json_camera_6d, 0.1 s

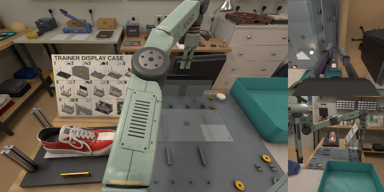R 198 -157 662, 1 76 65, 1 -65 76, 18. Base. Head -29 41. Camera 535, 0 -75 -66
{"arm": {"position": [0.198, -0.157, 0.662], "rotation": [-1.000, -0.002, 0.010, 0.009, -0.654, 0.756], "gripper": 0.018}, "base": [0.000, 0.000, 0.000], "head": [-0.499, 0.722]}

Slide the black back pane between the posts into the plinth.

{"arm": {"position": [0.193, -0.141, 0.676], "rotation": [-1.000, -0.008, 0.004, 0.009, -0.654, 0.756], "gripper": 0.018}, "base": [0.000, 0.000, 0.000], "head": [-0.499, 0.722]}
